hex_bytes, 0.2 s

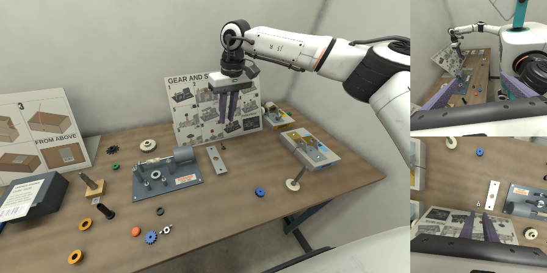R 78 335 451, 1 100 -1, -94 0 -35, 22. L -313 116 -20, 76 45 46, 51 2 -86, 128. Base. Head -17 43. Camera 1360, 0 69 73, 100 0 0

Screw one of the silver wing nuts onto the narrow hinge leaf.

7FE7FF867800800800D30800800800800800800000800800800800800
